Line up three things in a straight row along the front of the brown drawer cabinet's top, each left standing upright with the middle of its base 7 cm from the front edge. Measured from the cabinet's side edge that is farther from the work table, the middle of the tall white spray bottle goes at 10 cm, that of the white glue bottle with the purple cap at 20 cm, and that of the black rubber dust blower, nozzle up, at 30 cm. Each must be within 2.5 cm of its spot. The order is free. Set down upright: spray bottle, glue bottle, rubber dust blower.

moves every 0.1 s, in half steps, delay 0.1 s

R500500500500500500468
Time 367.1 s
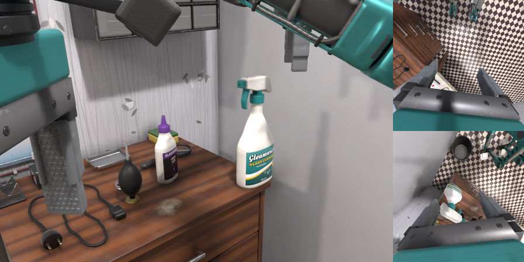C521 R550534424500600500489500401094e506486365 L472538292500600500489500401094e485493220

R481500505
R451500513500502500500
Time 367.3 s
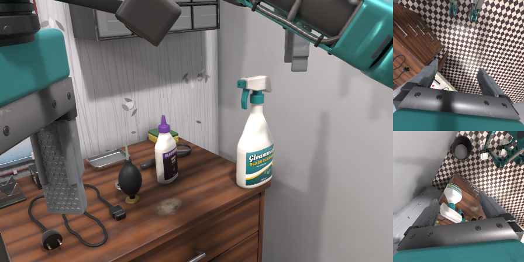C521 R548534424500600500488500401092e506486364 L472538292500600500489500401094e485493220

R419498522502504501500
R395500528501506503500
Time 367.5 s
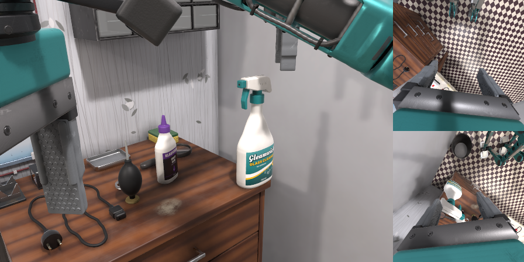C521 R540534427500600501487501401074e504488363 L472538292500600500489500401094e485493220

R385500529500508504500
R384500531500510504500
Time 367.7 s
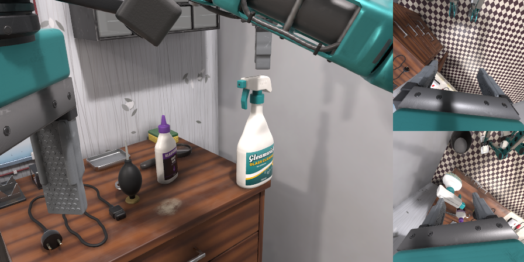C521 R527534430499600500484500401062e503491362 L472538292500600500489500401094e485493220

R383500533501510505500
R381500532501510505500
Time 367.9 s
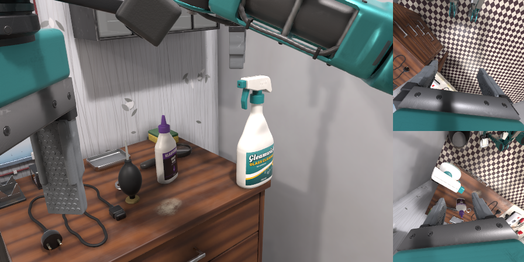C521 R514534434497600501480500402062e502493362 L472538292500600500489500401094e485493220

R381500532501510505500
R381500532501510505500
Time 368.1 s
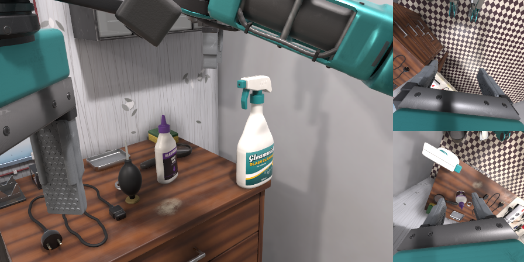C521 R501534437496600501477500403062e502495365 L472538292500600500489500401094e485493220

R388514531501510505500
R396536531501510505500
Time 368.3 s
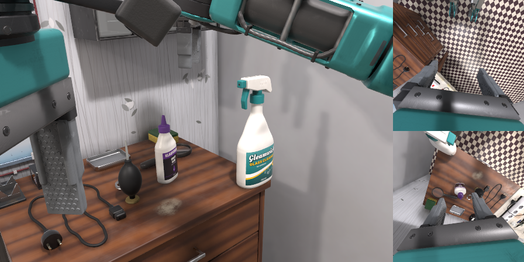C521 R489535440495600501473500404062e503496369 L472538292500600500489500401094e485493220

R421564523501508505500
R458594512501508505500
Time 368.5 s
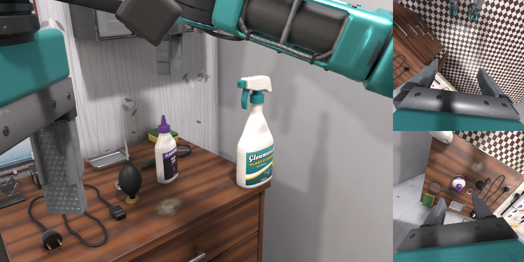C521 R480541443494600502470500405062e504500372 L472538292500600500489500401094e485493220

R484596507502508504500
R496578502
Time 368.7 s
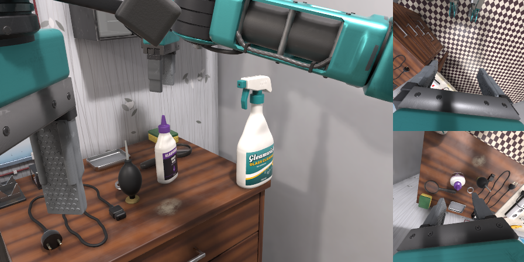C521 R478552443492600502467500406062e502506371 L472538292500600500489500401094e485493220

R502548501
R502520501
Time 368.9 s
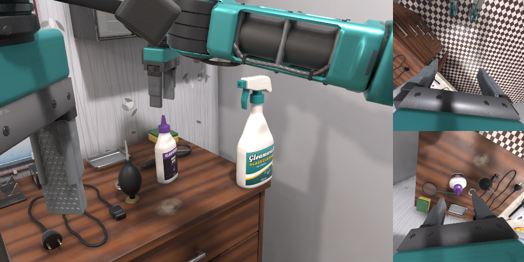C521 R478558443492600503467500406062e501509371 L472538292500600500489500401094e485493220

hold
hold
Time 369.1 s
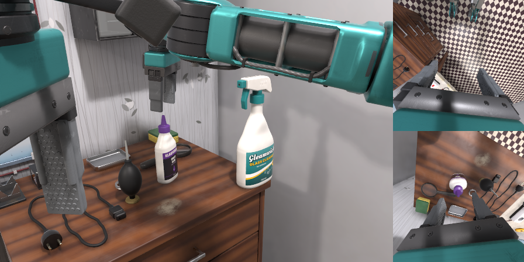C521 R478559443492600503467500406062e501509371 L472538292500600500489500401094e485493220

R499524502
R497550501
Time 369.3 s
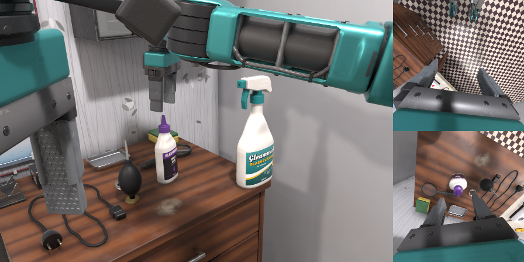C521 R478560443492600503467500406062e500510371 L472538292500600500489500401094e485493220

R496564502
R496562502500500500465
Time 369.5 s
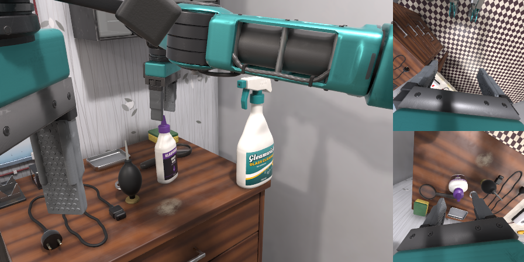C521 R477568444492600503467500406062e500514371 L472538292500600500489500401094e485493220

R499550502
R497536501
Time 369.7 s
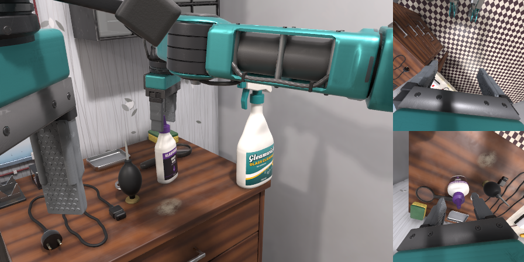C521 R477573444492600503467500406054e500517371 L472538292500600500489500401094e485493220

R498518499
hold
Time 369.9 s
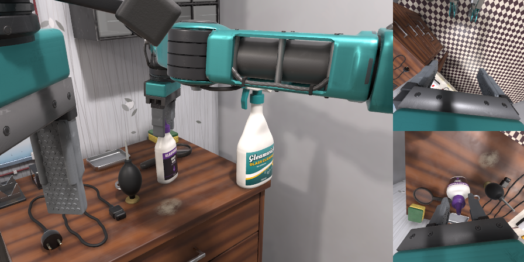C521 R477576444492600503467500406036e500518371 L472538292500600500489500401094e485493220

hold
R500500500500500500493
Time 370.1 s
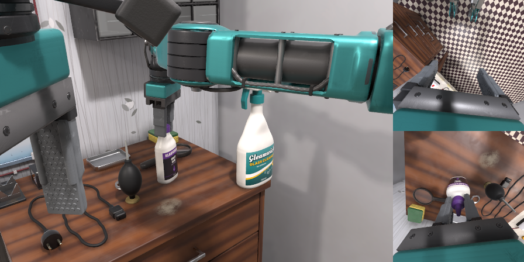C521 R477576444492600503467500406029e500518371 L472538292500600500489500401094e485493220

hold
R500500500499500502492
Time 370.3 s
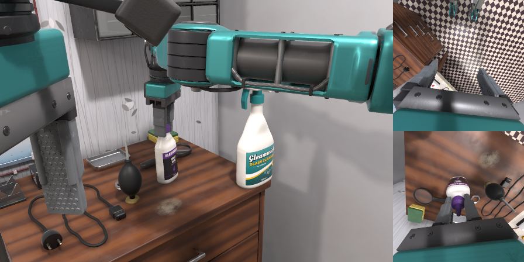C521 R477576444492600503467500406029e500518371 L472538292500600500489500401094e485493220

hold
hold
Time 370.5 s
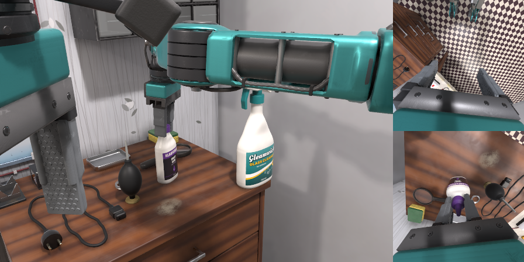C521 R477576444492600503467500406029e500518371 L472538292500600500489500401094e485493220

R500500500500500500500
hold
R500496500
R500484500
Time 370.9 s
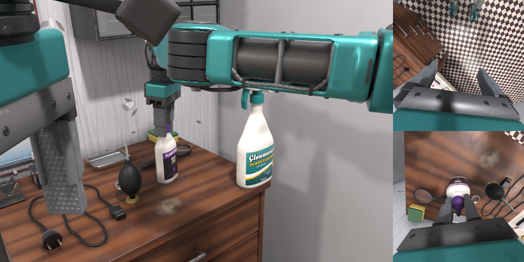C521 R477576444492600503467500406029e500518371 L472538292500600500489500401094e485493220

R501468498
R507452488
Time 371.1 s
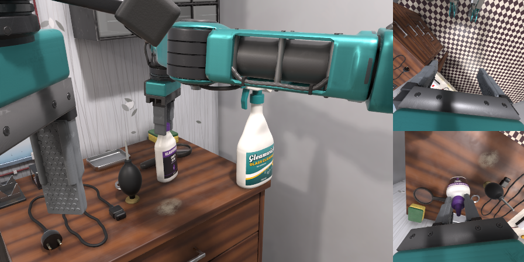C521 R477573444492600503467500406029e500516371 L472538292500600500489500401094e485493220

R517446475
R531460456
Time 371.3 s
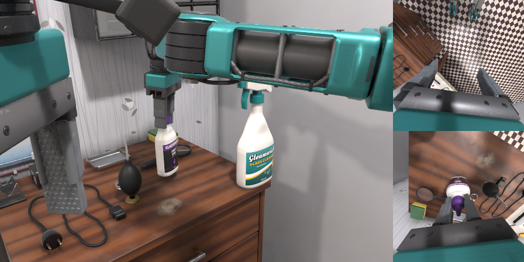C521 R479567441492600503467500406029e499513368 L472538292500600500489500401094e485493220

R544480438
R550492432e479484425
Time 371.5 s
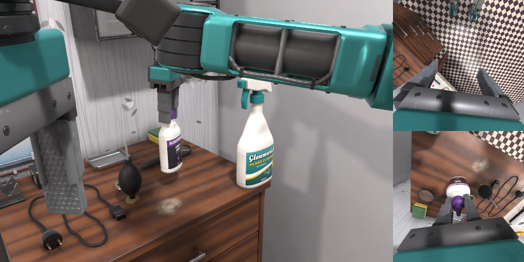C521 R483565435491600503467500406029e496511360 L472538292500600500489500401094e485493220

R550500432e485484431
R544512438e489494440
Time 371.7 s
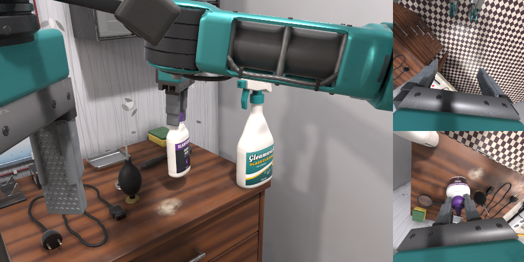C521 R489565427491600503467500406029e494509352 L472538292500600500489500401094e485493220

R537524450e492508455
R522532471
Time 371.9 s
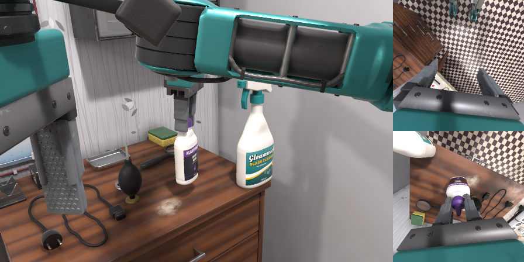C521 R493567422492600503467500406029e493510346 L472538292500600500489500401094e485493220

R510532487
R503518495
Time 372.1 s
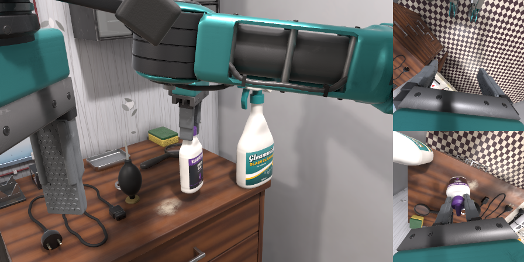C521 R494571420492600503467500406029e493512345 L472538292500600500489500401094e485493220

hold
R500498500
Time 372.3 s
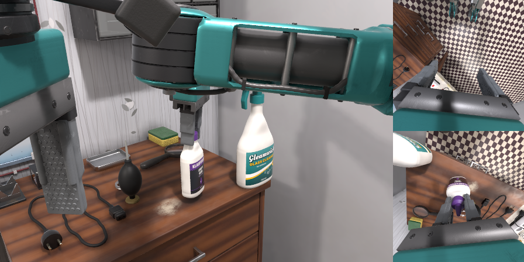C521 R494572420492600503467500406029e493512345 L472538292500600500489500401094e485493220

hold
R500500500
R500508500
R500514500
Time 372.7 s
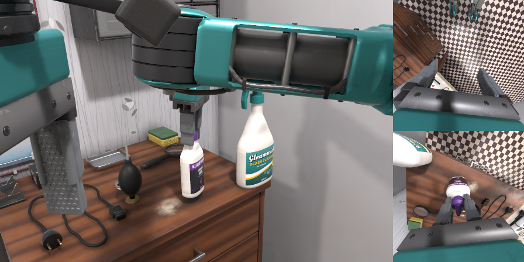C521 R494572420492600503467500406029e493513345 L472538292500600500489500401094e485493220

R500516500
R500512500
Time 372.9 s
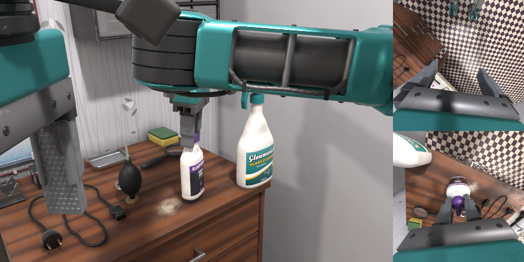C521 R494574420492600503467500406029e493514345 L472538292500600500489500401094e485493220

R500508500
R500504500500500500520
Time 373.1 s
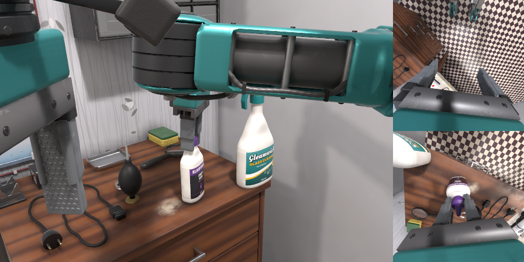C521 R494575420492600503467500406029e493514345 L472538292500600500489500401094e485493220

hold
hold
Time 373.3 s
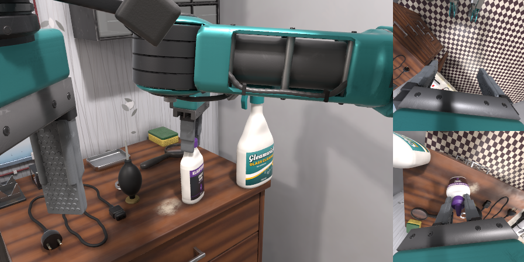C521 R494576420492600503467500406030e493514345 L472538292500600500489500401094e485493220

hold
hold
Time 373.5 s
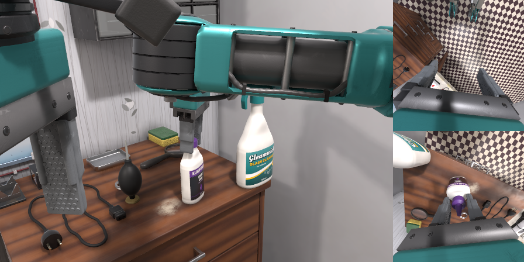C521 R494576420492600503467500406047e493514345 L472538292500600500489500401094e485493220

hold
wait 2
R503470499500500500513
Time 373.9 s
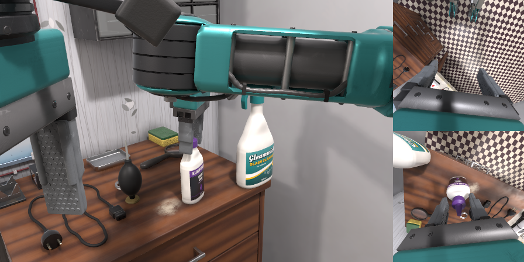C521 R494576420492600503467500406049e493514345 L472538292500600500489500401094e485493220

R501440498
R483420497500502500500
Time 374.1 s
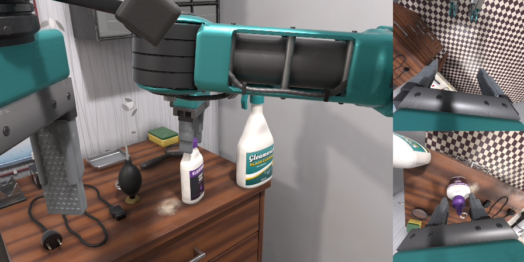C521 R494571420492600503467500406049e493511345 L472538292500600500489500401094e485493220

R458422496
R425458497500502500500
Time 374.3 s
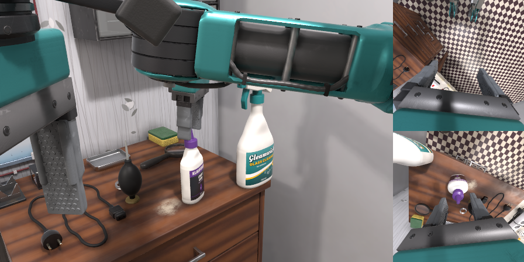C521 R491562420492600503466500406062e493507344 L472538292500600500489500401094e485493220

R400500496500504500500
R393522497
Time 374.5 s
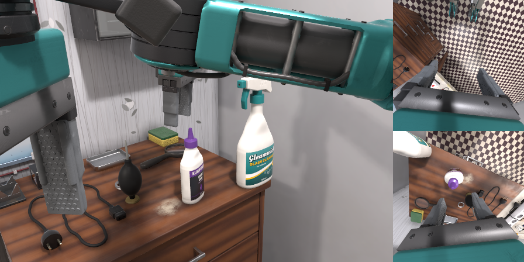C521 R482559419492600503465500406062e493508344 L472538292500600500489500401094e485493220

R397526497500502500500
R415524498499502502500
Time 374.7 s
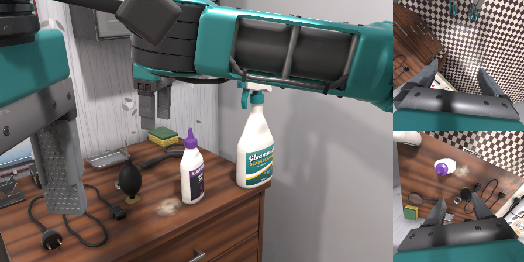C521 R471562419493600503464500407062e493511346 L472538292500600500489500401094e485493220

R437518500
R467510501
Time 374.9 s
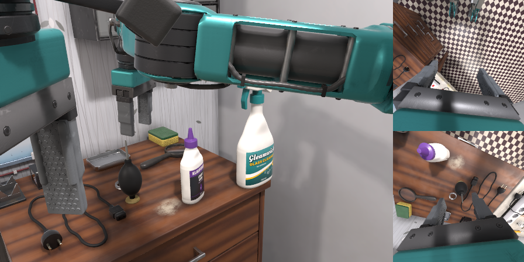C521 R462564419493600503463500407062e493512349 L472538292500600500489500401094e485493220

hold
hold
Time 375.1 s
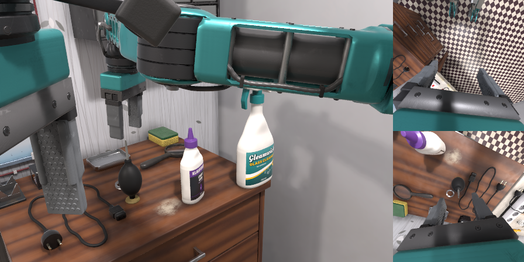C521 R459565419492600503463500407062e493512350 L472538292500600500489500401094e485493220

R500500500
R500506500
